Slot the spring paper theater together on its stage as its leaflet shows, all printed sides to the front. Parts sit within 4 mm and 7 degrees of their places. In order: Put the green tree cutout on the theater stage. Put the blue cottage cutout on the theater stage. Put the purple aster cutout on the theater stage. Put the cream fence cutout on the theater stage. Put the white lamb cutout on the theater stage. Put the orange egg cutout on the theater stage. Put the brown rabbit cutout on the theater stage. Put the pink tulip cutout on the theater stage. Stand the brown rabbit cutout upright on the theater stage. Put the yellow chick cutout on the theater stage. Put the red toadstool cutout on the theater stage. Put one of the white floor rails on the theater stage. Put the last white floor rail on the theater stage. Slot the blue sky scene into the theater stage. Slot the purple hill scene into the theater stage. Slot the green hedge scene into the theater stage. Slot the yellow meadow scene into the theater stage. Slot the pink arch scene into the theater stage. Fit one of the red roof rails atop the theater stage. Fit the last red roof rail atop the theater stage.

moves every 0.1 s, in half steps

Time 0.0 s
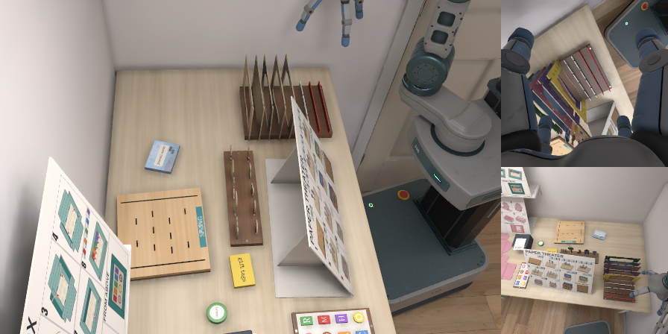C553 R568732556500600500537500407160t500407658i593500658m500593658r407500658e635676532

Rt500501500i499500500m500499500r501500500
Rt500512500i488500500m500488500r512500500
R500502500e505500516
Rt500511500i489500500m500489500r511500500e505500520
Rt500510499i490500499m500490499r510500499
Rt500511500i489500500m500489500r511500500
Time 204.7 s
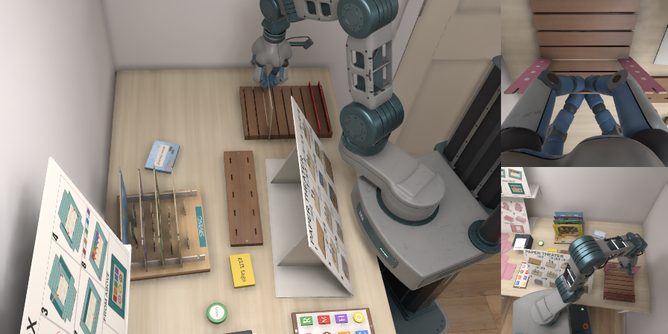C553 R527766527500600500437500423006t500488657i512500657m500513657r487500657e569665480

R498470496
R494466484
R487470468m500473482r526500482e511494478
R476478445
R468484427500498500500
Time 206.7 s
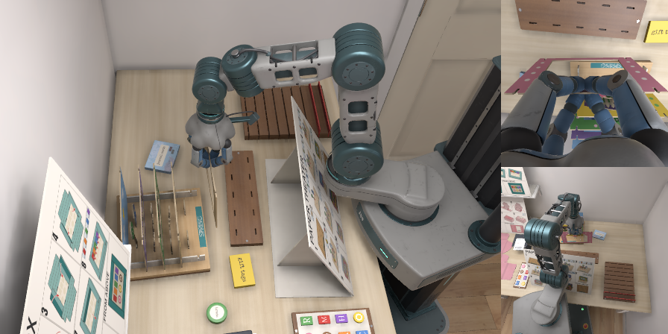C553 R489751441500600500444500417003t500490657i511500656m500511656r488500656e557663439

R463496411
R470498425498498504500
R478504441
R487514464
R494520484500500502500
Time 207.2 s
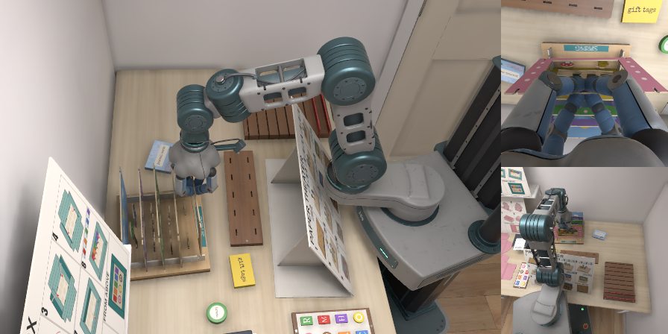C553 R482752423498600499445498417003t500490657i511500656m500511656r488500656e552664431

R498514496
hold
hold
R500500502
R502502502500504500500
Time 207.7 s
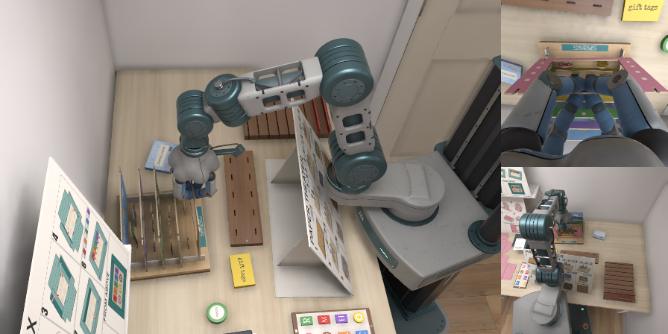C553 R482754422497600499445498417003t500490657i511500656m500511656r488500656e551665431

R502506504500506500500
R502506502500504500500
R502506502
R502508500
R500508500
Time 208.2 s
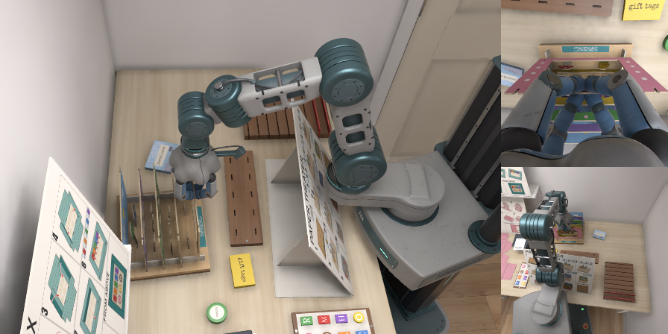C553 R482756423497600500442498418003t500490657i511500656m500511656r488500656e551665431

R500508500t500518489m499474483r527500481
R500510500
R500510498
R500508498
R500508500
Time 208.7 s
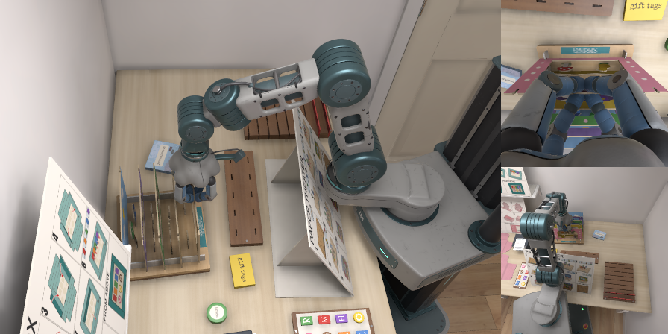C553 R482758423497600500442498418003t500490657i511500656m500511656r488500656e550665431

R500508500
R500506500
R500506500
R498508500500500498500
R498510500
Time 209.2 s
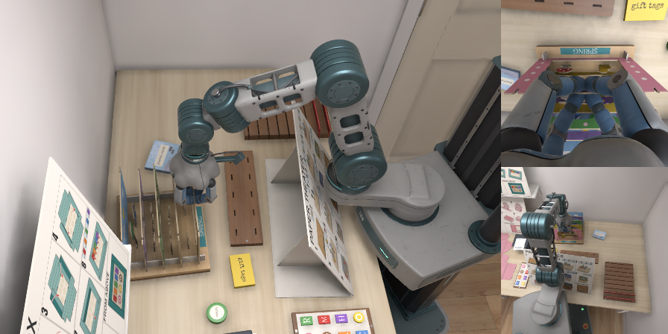C553 R482760423498600500442498418003t500490657i511500656m500511656r488500656e549665431

R498510500
R500508500
hold
hold
hold
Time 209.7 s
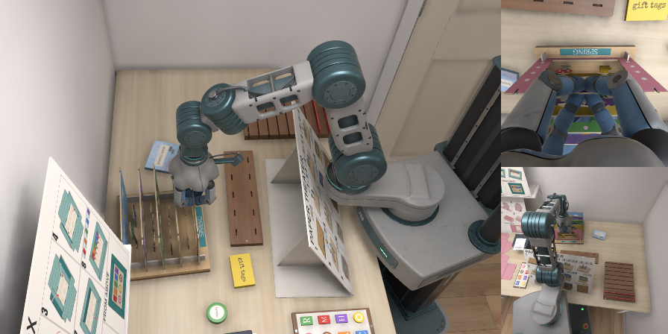C553 R482762423498600499442499418003t500490657i511500656m500511656r488500656e548666431

Rt500518490i474499482m499474483
R500496500
R500488500
R500476500
R500468500
R500468500
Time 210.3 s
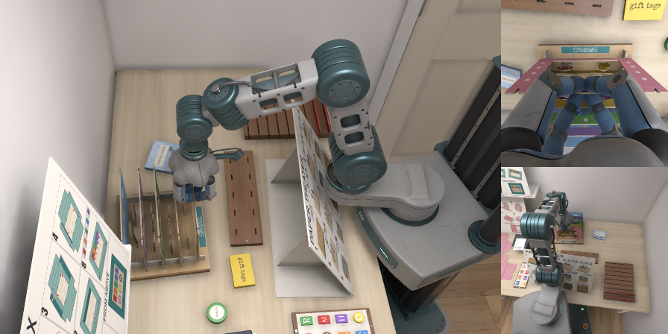C553 R482757423498600499442498418003t500490657i511500656m500511656r488500656e550665431

R500476502500496498500
R500484502
hold
hold
hold
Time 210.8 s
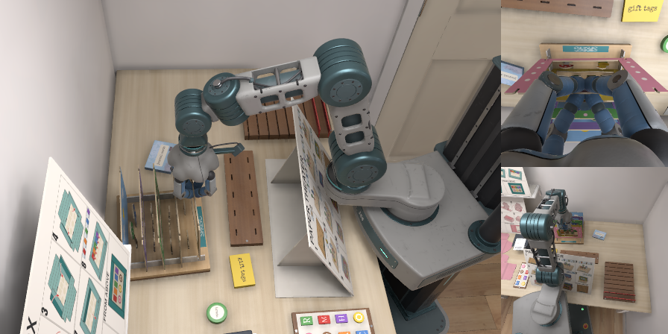C553 R482754423499600499444499417003t500490657i511500656m500511656r488500656e550665431

R500502500
R502504500500504500500
R502506500
R500506500
R500508500
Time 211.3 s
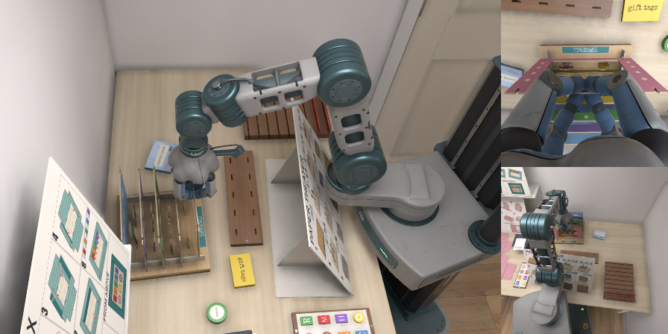C553 R482755423499600499442499418003t500490657i511500656m500511656r488500656e550665431

R500508500
R500508500
R500508500
R500510500
R500510500m499474484r527499481
